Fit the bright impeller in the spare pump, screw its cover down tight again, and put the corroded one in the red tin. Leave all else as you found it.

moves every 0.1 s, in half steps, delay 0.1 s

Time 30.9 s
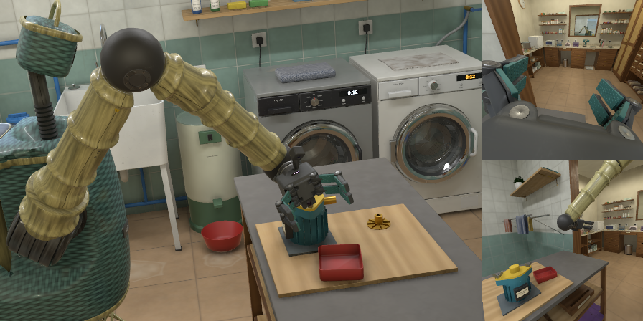C521 R530647564530507405408529474112e448562559

hold
R500496500
R500486500e500486500
R499472502e502472501
R499460502e502460501
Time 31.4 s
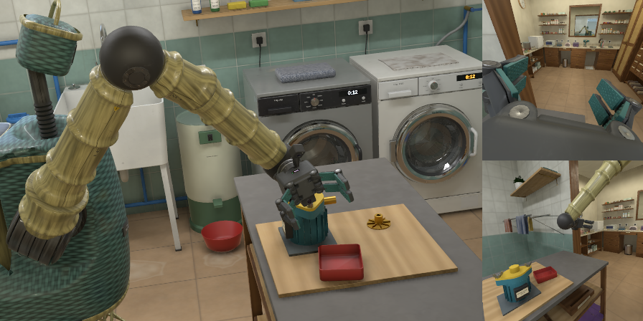C521 R530643564530507405408529474112e448559559

R499452502e498456499
R500446500e494452500
R498448499e494454500
R499454502e498458499
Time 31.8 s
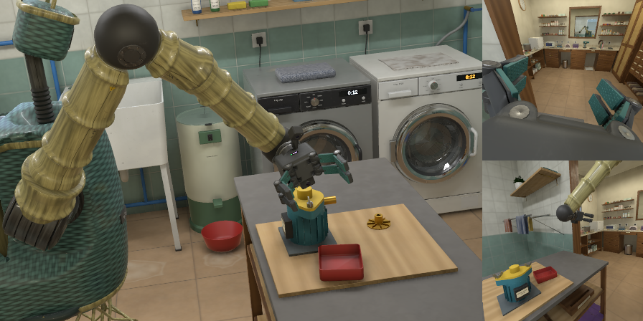C521 R530632564530507405408529474112e447549559

R499462502e503460499
R500460500e502458501
R500458500e500458500
R499458502e500460500
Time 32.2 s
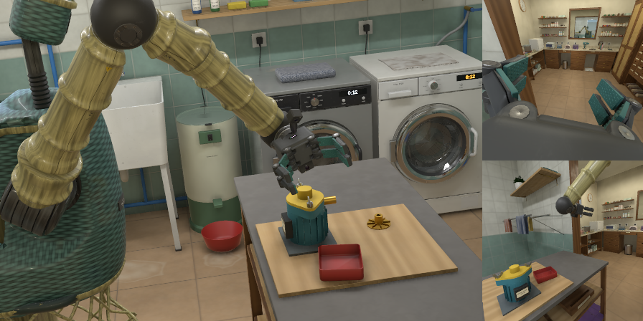C521 R530623564530507405408529474112e447540559

R499462502e502462501
R500462500e502460501
R500458500e500458500
R499458502e500458500
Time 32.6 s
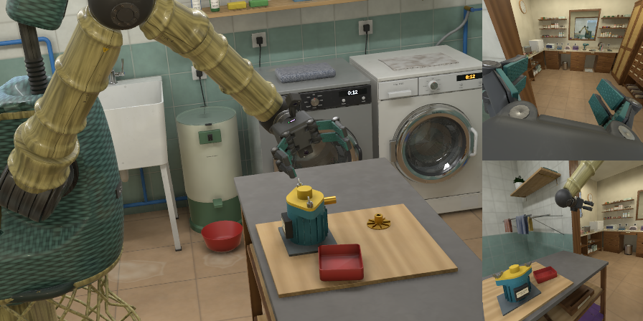C521 R530615564530507405408529474112e447531559

R499464502e504462501
R500476500e508470501
R500490500
hold
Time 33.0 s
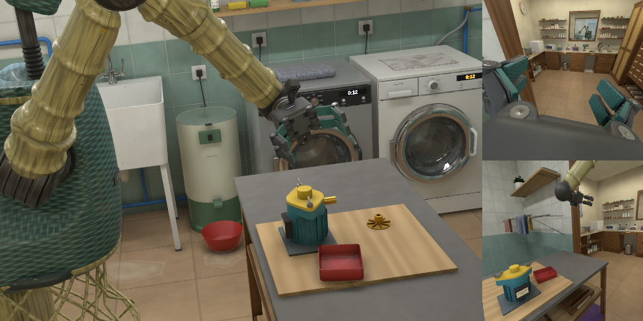C521 R530610564530507405408529474112e448525559

hold
hold
hold
hold
R501502503
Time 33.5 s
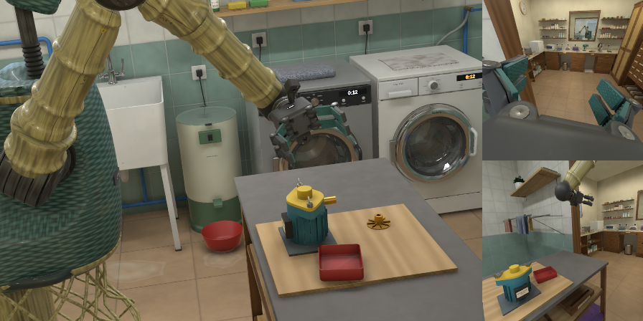C521 R530610564530507405408529474112e448525559

R503508510502498501500
R507518517506496502500
R512526527509494503500
R515536535513492505500e524520491
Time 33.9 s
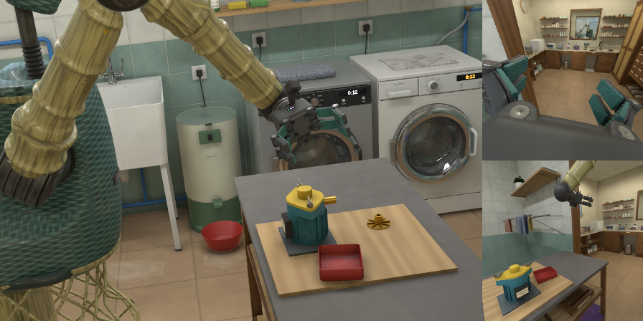C521 R531612567531510406408529473112e450526559

R517546544515490505500e530528487
R518554553519488507500e534532488
R517560561521486507500e536536489
R516564571525486509500e538540488
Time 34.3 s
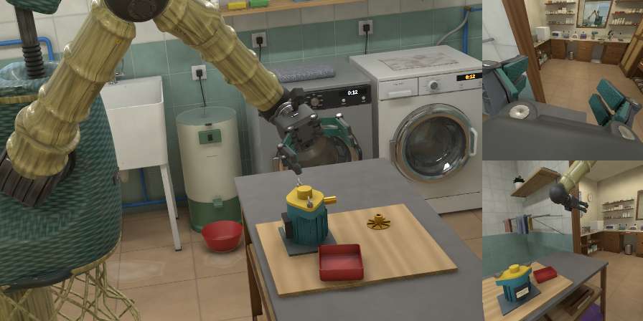C521 R535623577538523410409528469112e458533557

R515570579528486510500e543546487
R513572585530484510500e543550485
R509572590532484511500e544556482
R503570594534484512500e543560481
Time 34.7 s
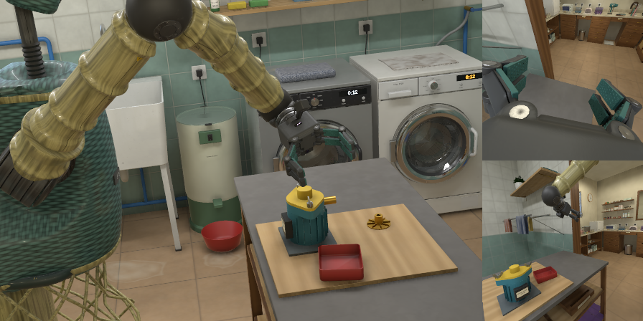C521 R538638594544543421411528465112e467544555

R499568599536484512500e543564481
R494564602538486511500e543568481
R492558603538488511500e539570478
R490552602540488512500e537572479
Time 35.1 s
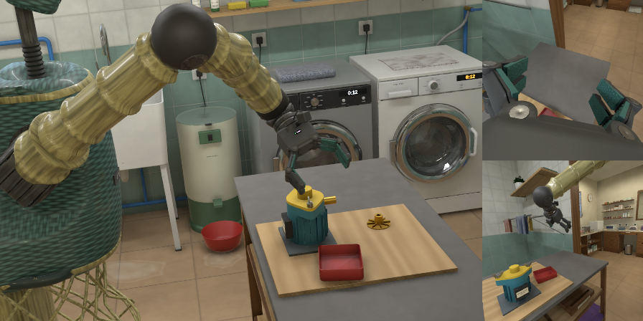C521 R537652616547565440412530464112e477558552

R487544599540488512500e533572478
R484534596540488512500e529570476
R483528592538490511500e527572478
R485520586538492511500e524572479
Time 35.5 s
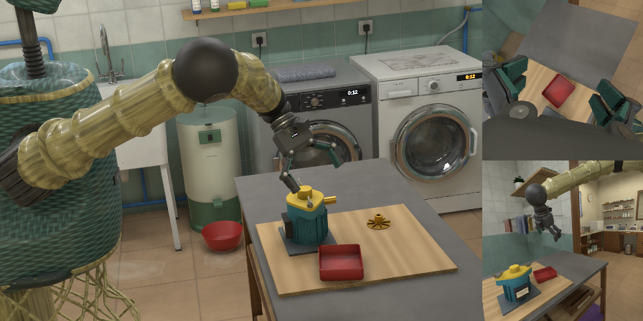C521 R534661637544583465412533466112e484573548

R485514580536494512500e521568477
R486506571535496510500e517564481
R487502563533496509500e513560481
R489498557529496508500e511556481
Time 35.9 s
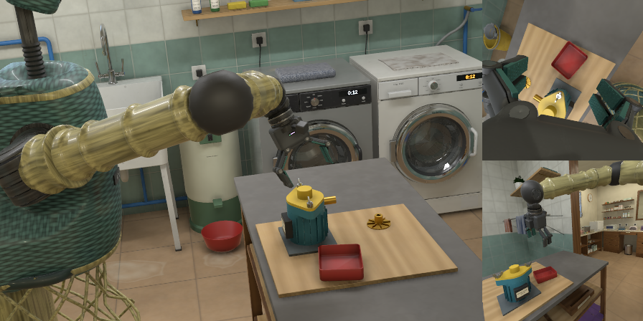C521 R531663653538592489410533471112e488586545

R490496547527498507500e509552486
R493494540523498506500e506544487
R493492532520498505500e504536489
R495492526515500505500e503530491
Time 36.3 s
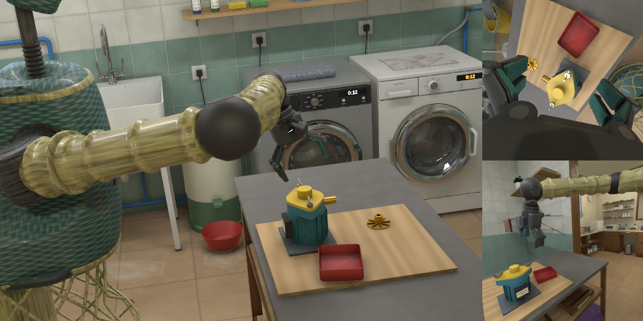C521 R529662663533594506409533476112e490596542

R495494520511500504500e503522497
R498498512508500503500e501514496
R500498506
hold
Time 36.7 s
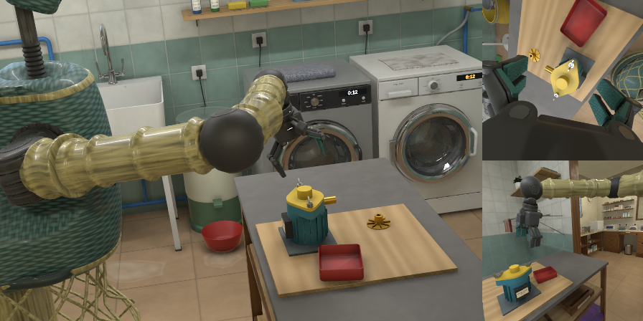C521 R529662667530594513408533479112e490599542

hold
R504524501497502508460
R507550505493506519460
R513570506490510528460
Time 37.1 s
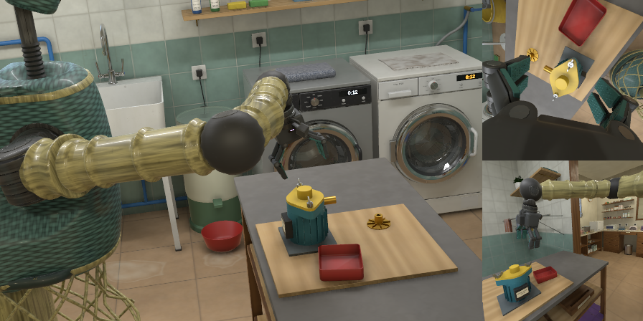C521 R529667667525596511406526480087e492601544

R512578508488512534460e529544546
R509574505489510532464e525546543
R505566504489508526500e520540534
R502550501493506514500
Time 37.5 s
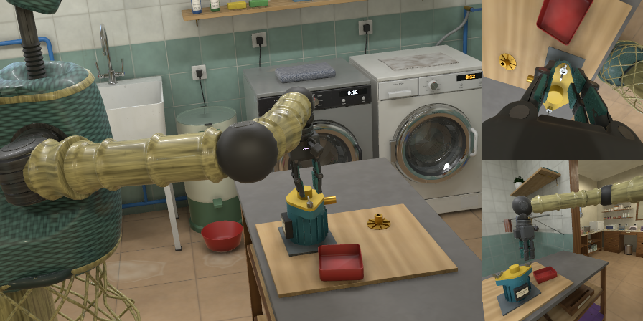C521 R531682668502600502401502486032e497610553

R499538502
R499520502
hold
R500498500
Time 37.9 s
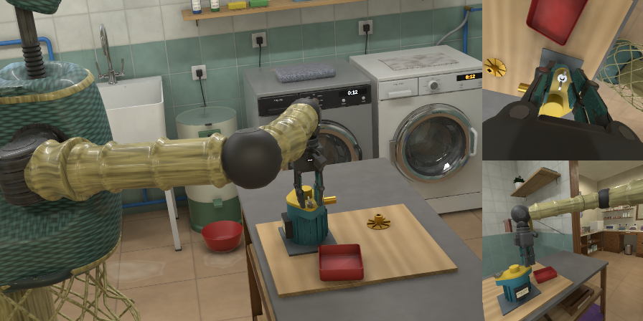C521 R532688668500600500401500487032e498612555

hold
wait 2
R499498502500496500468
R499498504500486500500
R501498504500452500500
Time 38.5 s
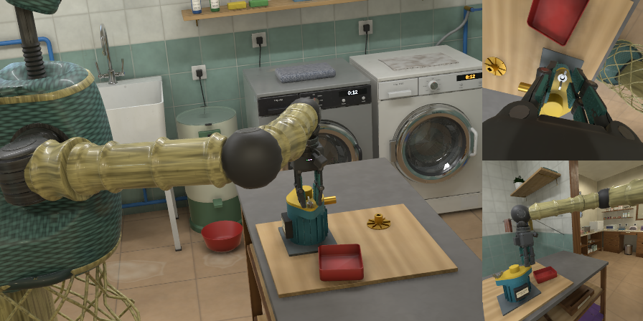C521 R531687668500600500401500483009e498612555

R499500502500418500500e501510498
R499500502500400500500
R499500502500396500500
R499500502501396498500e500506500
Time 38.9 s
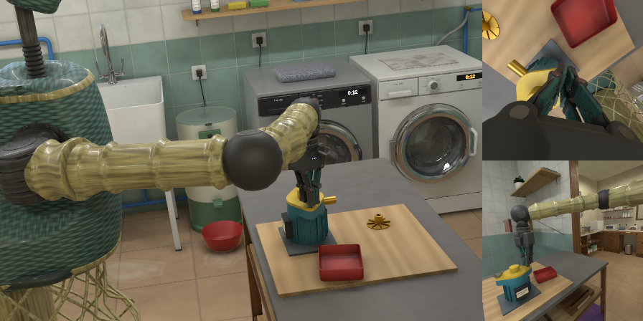C521 R532687669500600500434500425003e498613555

R499500502501396498500
R499500502501396498500e499510496
R499500502501394498500
R499500502501394498500e501508503
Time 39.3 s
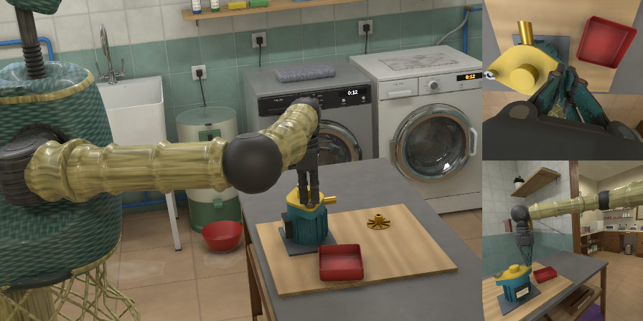C521 R532687669500600501506501400003e498615554

R499500502501396498500
R499500502501396498500e499508496
R499500502501396498500
R499500502501394498500e499508496
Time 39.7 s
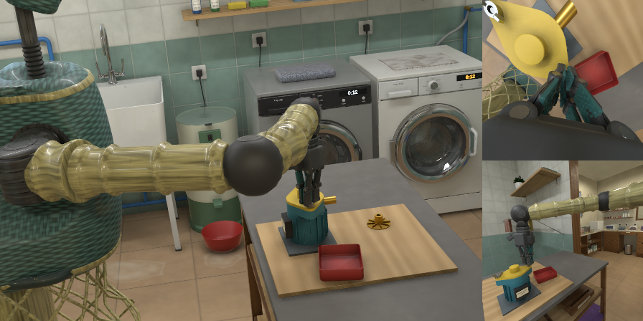C521 R532687669500600500575500433003e498616555

R499500502501396498500
R499500502501396498500
R499500502501396498500e500508500
R499500502502394501500
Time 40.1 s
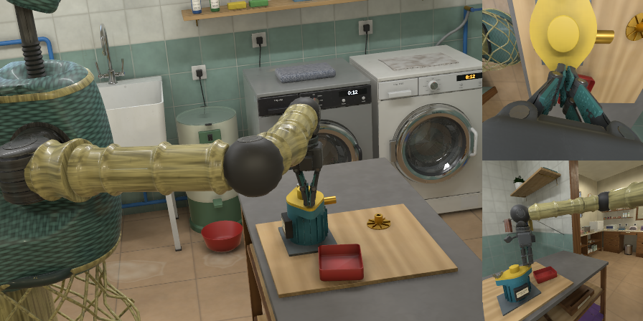C521 R531687669501600500600499505003e498617554

R499500502502394501500
R499500502500396500500e499510496
R499500502500396500500
R499500502500396500500
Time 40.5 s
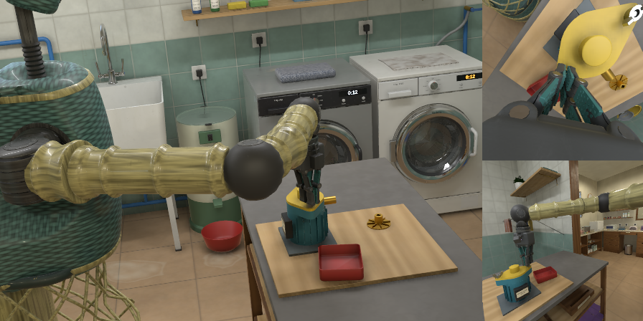C521 R532687669500600500567500574003e498619554

R499500502500396500500e500504500
R499500502500396500500
R499500502500396500500
R499500502500394500500e500506500
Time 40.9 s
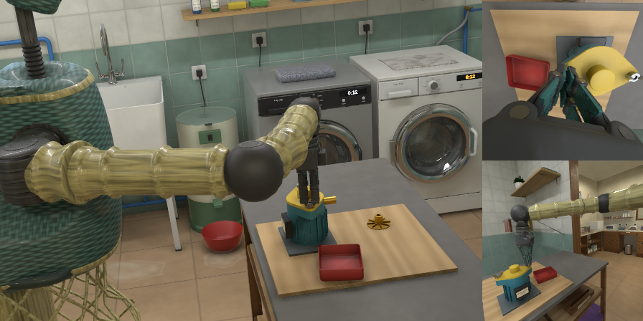C521 R532687669500600500496500600003e498619554

R499500502500394500500
R499500502501394498500
R499500502501396498500e499508496
R499500502501398498500
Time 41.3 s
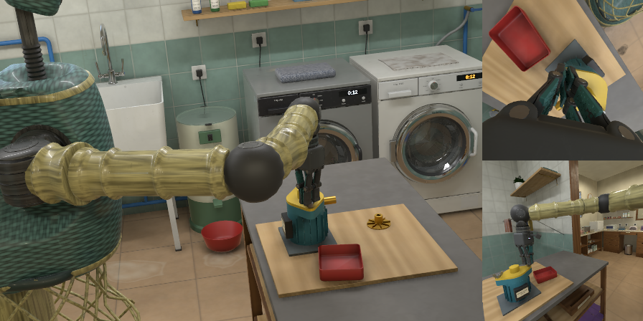C521 R532687669500600500427500568003e498620554

R499500502500426500500
R499500502502468501500
hold
hold
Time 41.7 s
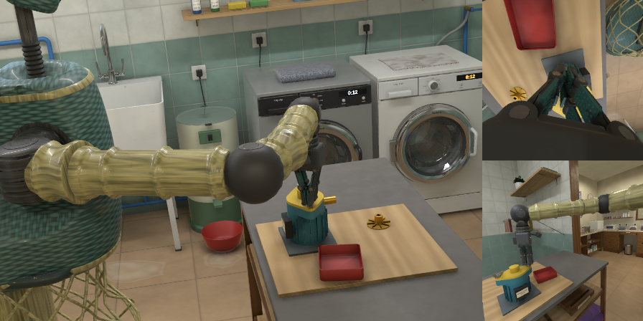C521 R532687669500600500409500541003e498620554

R500498500501500498526
R499496502501506498500
R500488500500534500500
R500482500502564501500e499496497
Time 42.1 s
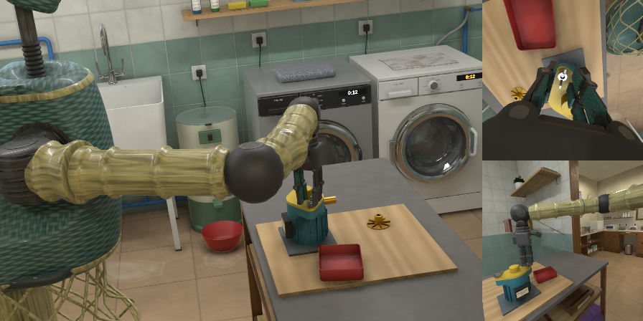C521 R532686669500600500413500550032e498619554

R500480500502586501500e498494495
R500486500499596502500e499490497
R500490500499600502500e501488504
R499496502500602500500e501492504
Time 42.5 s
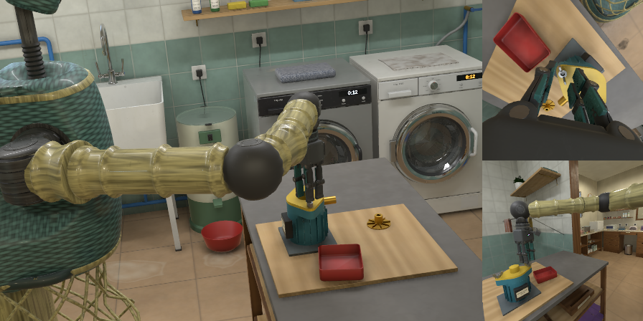C521 R532683669500600500465500594032e498617554

R499500502500602500500
R500498500500600500500
R500500500500602500500e500496500
R499500502500602500500
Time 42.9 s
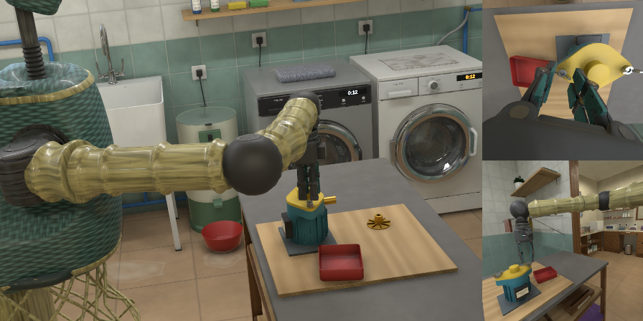C521 R532683669501600500539500592032e498616554

R500502500500602500500
R500500500502600501500e499496497
R498500499502602501500
R498500499499602502500
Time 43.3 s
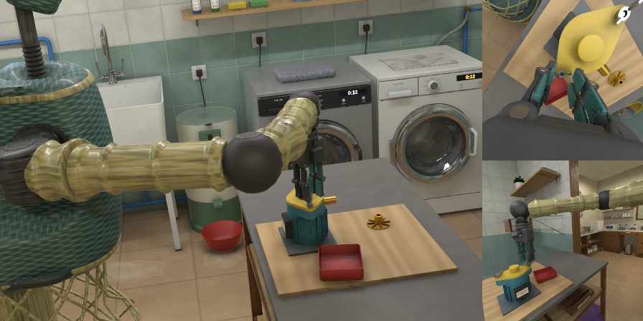C521 R532683669500600501592499540032e498614554

R499498502499600502500e500494500
R499498502500602500500
R500500500500602500500
R500500500500602500500e499496497
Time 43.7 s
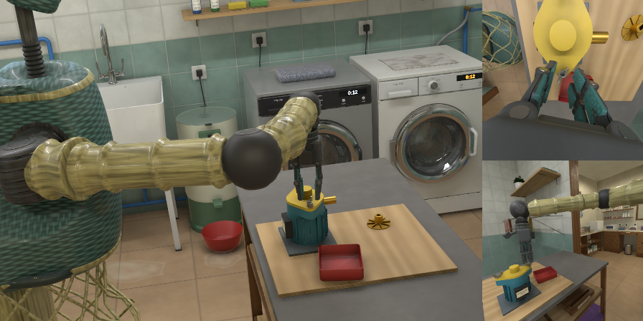C521 R531683669500600500594500466032e498612554

R500500500500600500500
R500500500500602500500
R499498502500602500500e499492502
R499498502500602500500
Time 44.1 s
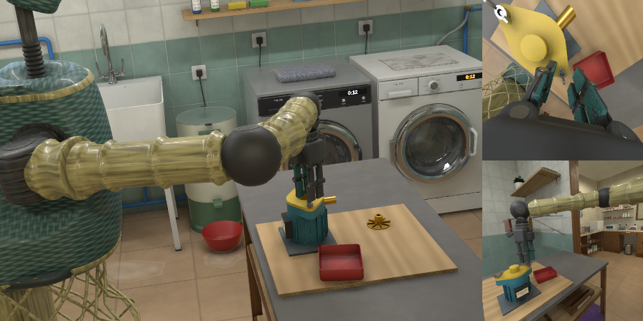C521 R532683669500600500545500411032e498611555

R500500500500602500500
R500500500500600500500e499488502
R497500501500600500500
R499498502500602500500e501492504
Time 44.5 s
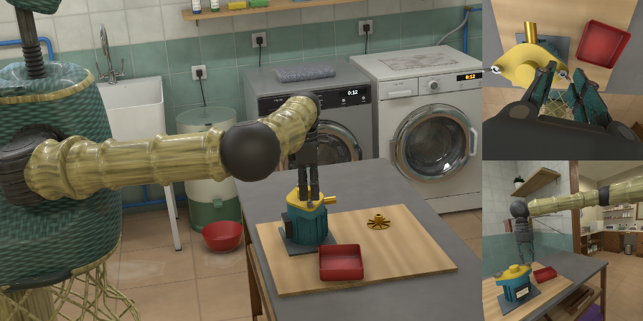C521 R531683669500600500471500404032e497608555

R500498500502602501500
R500502500502602501500
R500504500500600500500e499492502
R499508502499602502500
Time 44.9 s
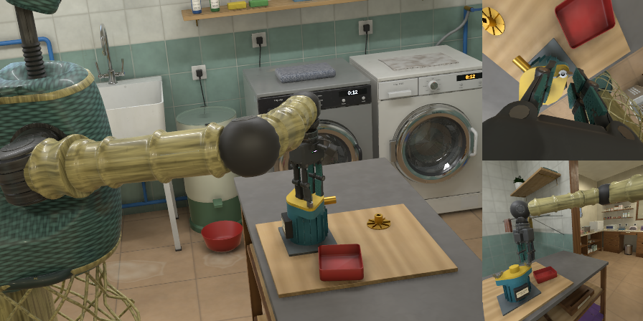C521 R532683669501600500413501450032e497606555

R499516502499588502500
R500520500500566500500
R500518500500540500500
hold
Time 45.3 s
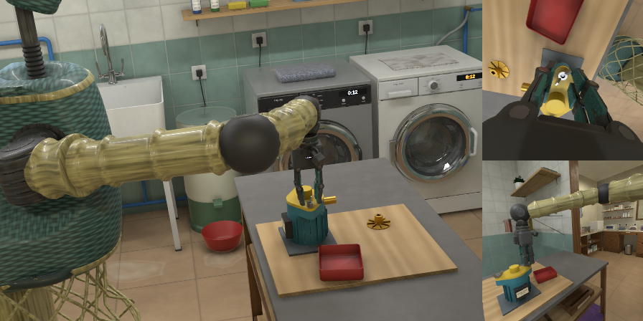C521 R532687669500600500400500499032e498606556

hold
hold
hold
R498500499500496500468
R498500499500486500500e501508498
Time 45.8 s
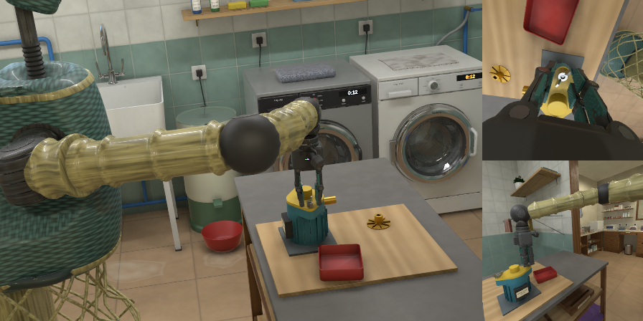C521 R531687669500600500400500499029e498606556

R500498500500452500500
R500498500500418500500
R500498500501400498500e501510498
R500498500501398498500
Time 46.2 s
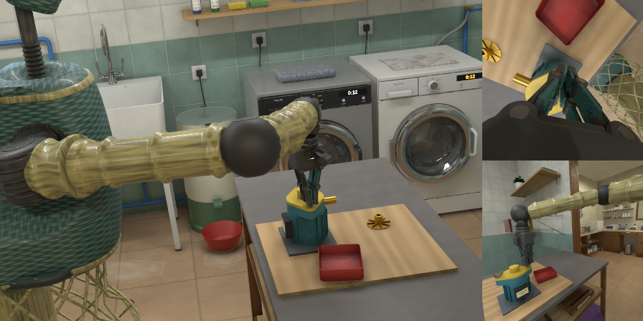C521 R531687669500600500414500449003e498608556

R500498500500398500500e500514494
R500498500500398500500
R500498500501398498500
R502498501501398498500e501512498
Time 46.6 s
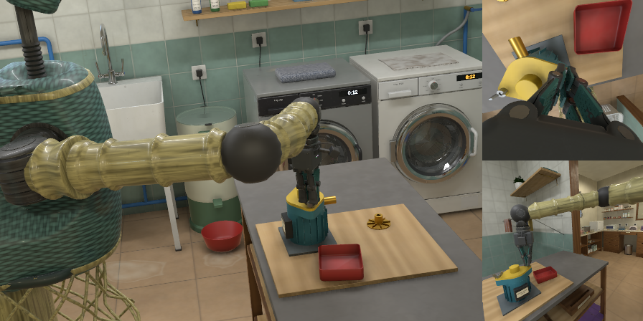C521 R531687669500600501473500404003e498610555

R502498501499398497500
R502498501501398498500
R502498501501398498500e499508496
R501498503501398498500
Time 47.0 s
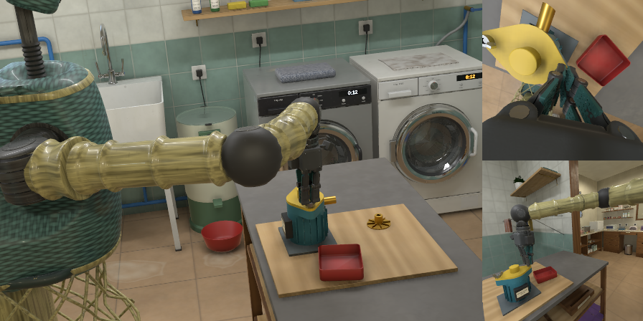C521 R531687668500600500546500411003e498612555

R501498503501398498500
R501498503501398498500e499508496
R501498503501398498500
R501498503501398498500
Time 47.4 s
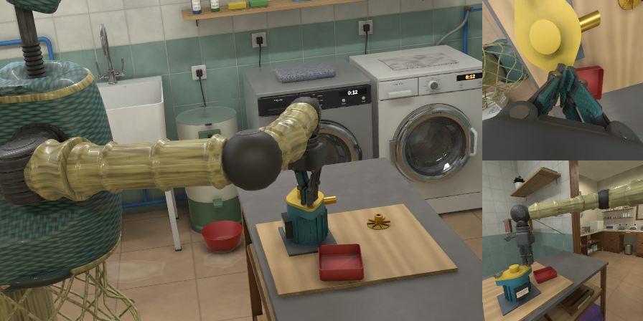C521 R531687668500600500595500468003e498614555

R499498502501398498500e499510496
R499498502503396499500
R499498502502396501500
R499498502500398500500
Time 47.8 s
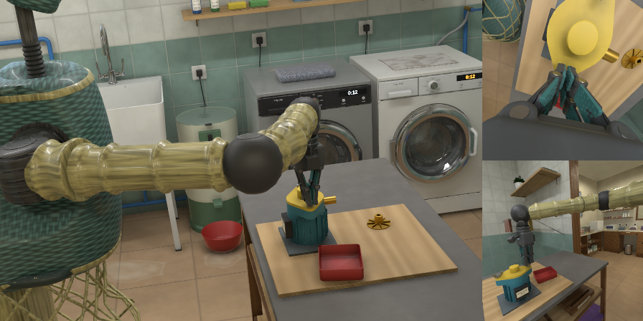C521 R532687668500600500591500542003e498615555

R499498502500398500500e500508500
R499498502500398500500
R499498502500398500500
R497498501500398500500e501510498
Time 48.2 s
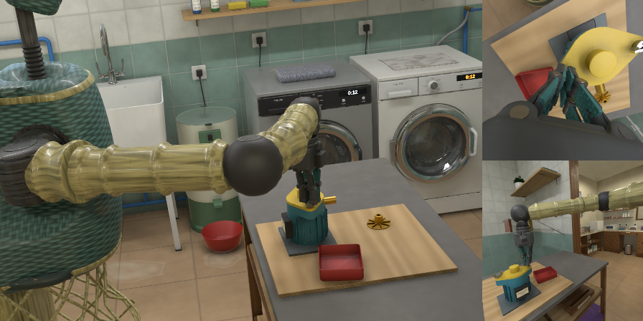C521 R532687668500600500536500593003e498616554

R497498501500398500500
R497498501500398500500
R497498501500398500500
R497498501500398500500e500506500
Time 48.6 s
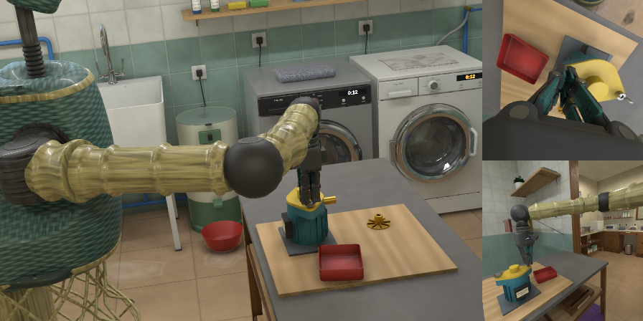C521 R532687669500600500462500593003e498617554

R498498499500398500500
R498498499500398500500
R498498499500418500500e499506496
R498498499500456500500
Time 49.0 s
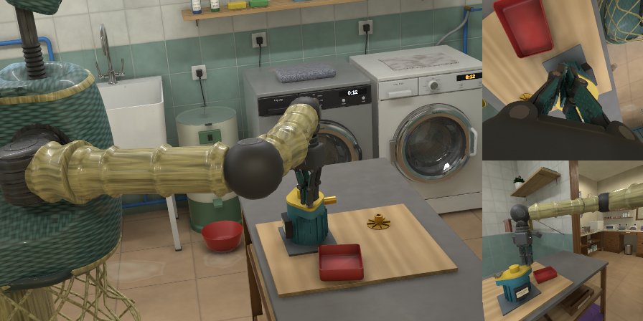C521 R532687669500600500411500546003e498618554

hold
hold
R498498499500500500526
R498496499500506500500
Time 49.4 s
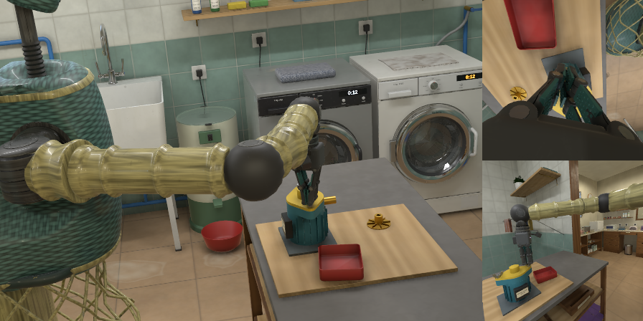C521 R532687669500600500409500541007e498619554

R500488500500534500500
R500482500500564500500
R499480502500586500500e499488502
R499484502500598500500e499490502
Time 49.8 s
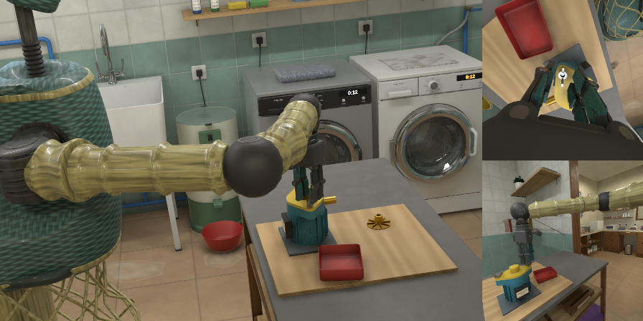C521 R531684669500600500433500574032e498616554

R500492500500602500500e501492504
R500496500500602500500e499492497
R500500500499600502500
R500500500499602502500
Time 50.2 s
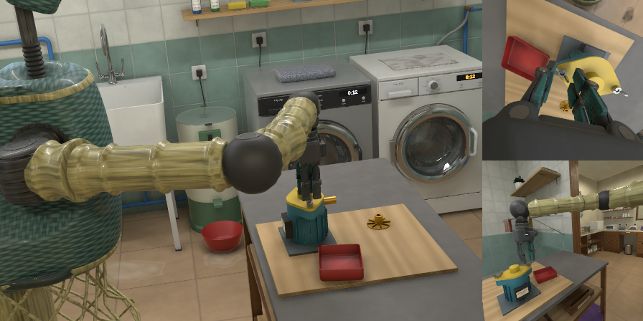C521 R532683669500600500502500600032e498614554

R499500502500602500500e499494497
R499500502501602498500
R500500500500600500500
R500498500502600501500e499494497
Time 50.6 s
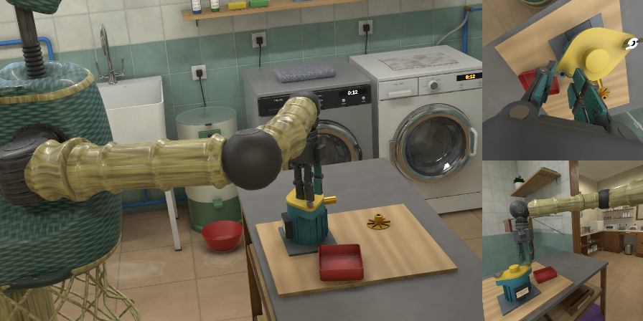C521 R532683669500600500570500571032e498612555

R499498502500602500500
R500500500500602500500
R500500500500602500500e499492502
R498500499500600500500
